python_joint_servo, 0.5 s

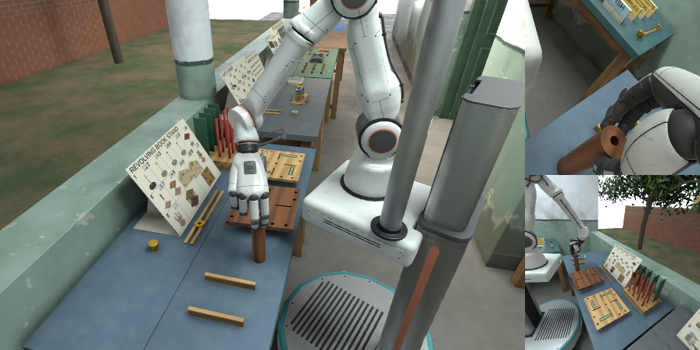R joints -29 13 134 29 63 -156, 282 267 180, 1 0 -100, -69 72 -1, 34, tips 22 40 176, 34 95 178, 8 94 177, -14 57 89, -30 57 80. Torso joints 575. Base. Camera -196 832 816, 53 -65 -55, -78 -62 -1
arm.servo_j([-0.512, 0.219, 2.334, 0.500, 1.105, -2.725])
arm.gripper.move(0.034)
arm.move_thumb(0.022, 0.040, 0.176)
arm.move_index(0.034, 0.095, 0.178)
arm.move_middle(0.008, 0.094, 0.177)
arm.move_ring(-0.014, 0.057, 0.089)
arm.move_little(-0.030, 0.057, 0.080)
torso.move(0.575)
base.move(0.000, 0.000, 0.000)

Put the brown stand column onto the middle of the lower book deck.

arm.servo_j([-0.511, 0.193, 2.331, 0.477, 1.129, -2.707])
arm.gripper.move(0.019)
arm.move_thumb(0.023, 0.057, 0.172)
arm.move_index(0.033, 0.085, 0.175)
arm.move_middle(0.008, 0.086, 0.175)
arm.move_ring(-0.015, 0.059, 0.081)
arm.move_little(-0.030, 0.059, 0.074)
